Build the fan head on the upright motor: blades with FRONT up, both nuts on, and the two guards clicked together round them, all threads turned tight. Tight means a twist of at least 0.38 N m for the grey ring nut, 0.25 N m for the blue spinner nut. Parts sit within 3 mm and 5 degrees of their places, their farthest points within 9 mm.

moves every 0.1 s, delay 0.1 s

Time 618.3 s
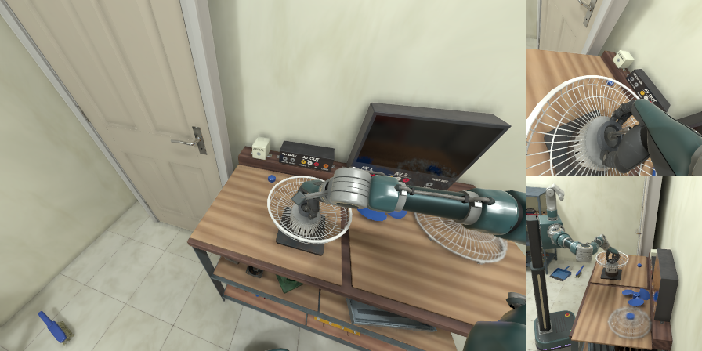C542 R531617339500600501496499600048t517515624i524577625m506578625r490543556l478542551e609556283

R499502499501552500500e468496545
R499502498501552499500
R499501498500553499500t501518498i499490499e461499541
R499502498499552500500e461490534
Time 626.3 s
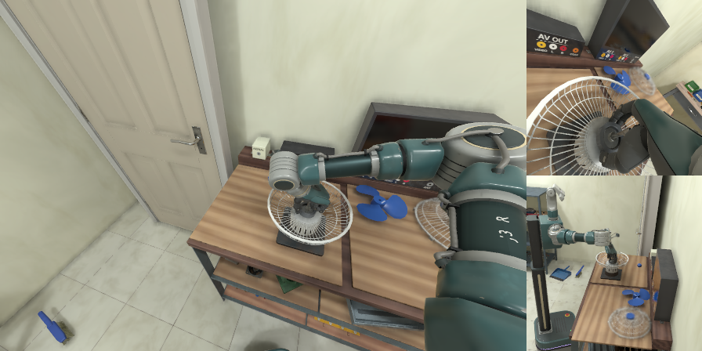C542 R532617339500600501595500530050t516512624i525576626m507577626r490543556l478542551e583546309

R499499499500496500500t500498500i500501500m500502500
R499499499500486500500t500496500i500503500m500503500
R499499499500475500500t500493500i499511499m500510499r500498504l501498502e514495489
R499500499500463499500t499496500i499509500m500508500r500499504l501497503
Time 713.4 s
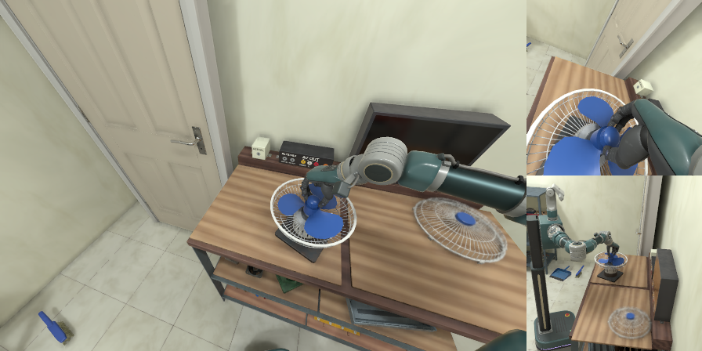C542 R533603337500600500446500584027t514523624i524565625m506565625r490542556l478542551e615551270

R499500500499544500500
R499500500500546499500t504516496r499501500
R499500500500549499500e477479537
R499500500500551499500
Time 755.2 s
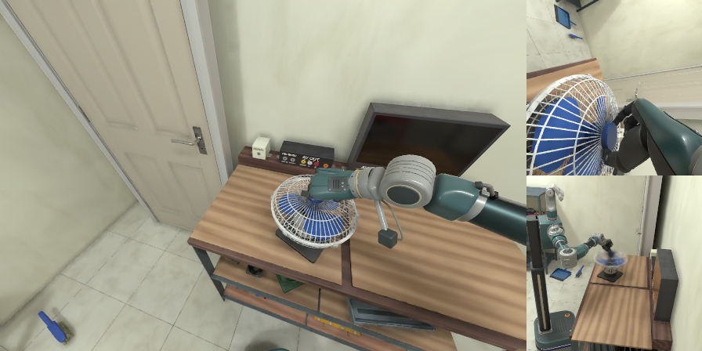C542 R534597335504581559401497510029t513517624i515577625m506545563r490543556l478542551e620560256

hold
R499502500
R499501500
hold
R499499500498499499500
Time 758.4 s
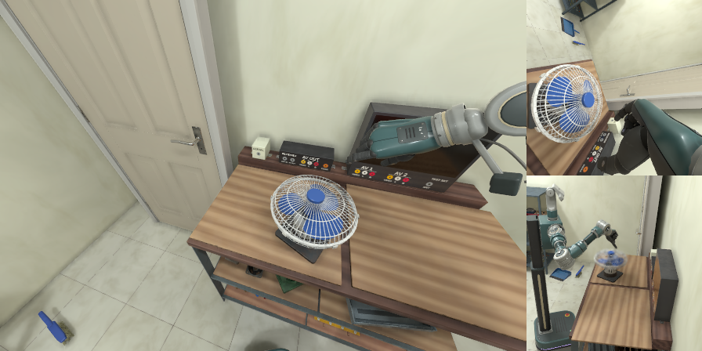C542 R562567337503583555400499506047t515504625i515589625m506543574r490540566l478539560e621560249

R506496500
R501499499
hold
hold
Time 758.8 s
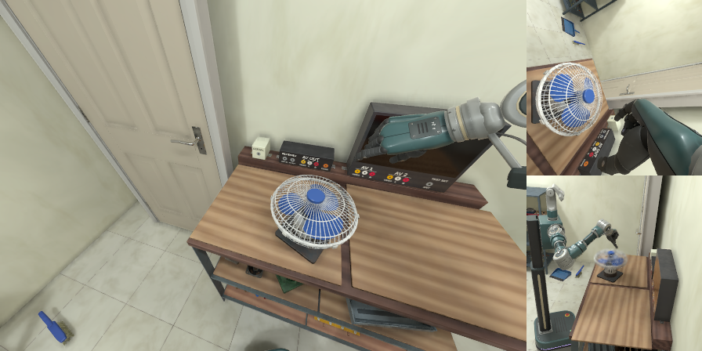C542 R564566337503584555400500506047t515504625i515589625m506543574r490540566l478539560e621560248

hold
hold
hold
hold
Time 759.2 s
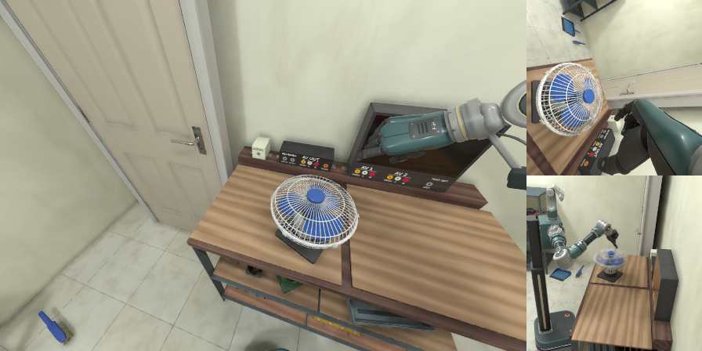C542 R564566337503584555400500506047t515504625i515589625m506543574r490540566l478539560e621560248

hold
hold
hold
hold
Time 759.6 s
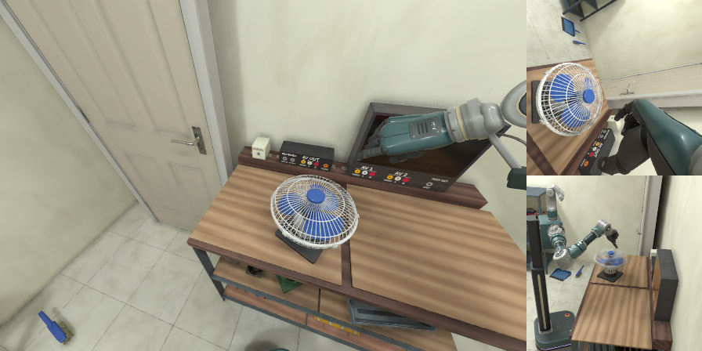C542 R564566337503584555400500506047t515504625i515589625m506543574r490540566l478539560e621560248

done
